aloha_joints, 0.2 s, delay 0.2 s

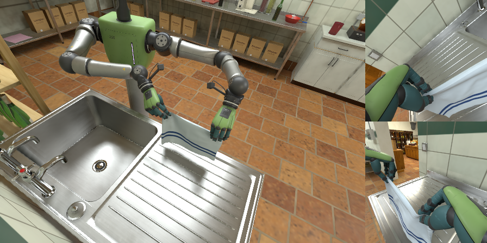R joints 86 -15 -88 82 34 -55 107, 455 378 495, -1 64 -77, 95 25 20, 0, tips 14 37 126, 24 48 125, 6 52 126, -10 42 56, -22 41 51. L joints 43 88 -31 81 102 -60 -26, 518 598 500, 13 1 -99, -96 25 -12, 0, tips 15 -35 125, 21 -49 125, 5 -50 125, -12 -47 122, -28 -49 109. Camera 980 527 1041, -68 -10 -73, -24 97 10
[0.751, 1.536, -0.549, 1.422, 1.789, -1.045, -0.448, 0.00, 0.015, -0.035, 0.125, 0.021, -0.049, 0.125, 0.005, -0.050, 0.125, -0.012, -0.047, 0.122, -0.028, -0.049, 0.109, 1.495, -0.266, -1.530, 1.428, 0.600, -0.968, 1.874, 0.00, 0.014, 0.037, 0.126, 0.024, 0.048, 0.125, 0.006, 0.052, 0.126, -0.010, 0.042, 0.056, -0.022, 0.041, 0.051]

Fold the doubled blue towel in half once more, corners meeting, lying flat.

[0.798, 1.861, -0.853, 1.542, 2.220, -0.854, -0.716, 0.00, 0.017, -0.055, 0.117, 0.020, -0.039, 0.122, 0.004, -0.047, 0.123, -0.012, -0.047, 0.122, -0.028, -0.049, 0.109, 1.417, -0.262, -1.524, 1.558, 0.492, -0.832, 1.913, 0.00, 0.016, 0.051, 0.122, 0.023, 0.043, 0.122, 0.006, 0.047, 0.123, -0.011, 0.043, 0.056, -0.021, 0.041, 0.052]
